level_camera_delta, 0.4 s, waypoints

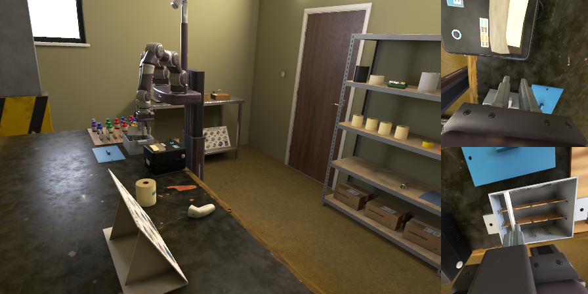R -522 577 1931, -10 99 -6, -48 1 88, 2. L -432 541 1730, 0 100 0, -88 0 -48, 22. Base. Camera 1622, 2 33 94, 100 -5 0

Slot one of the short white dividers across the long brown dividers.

R500518502500500500498 L500500501500500500500 B500500500
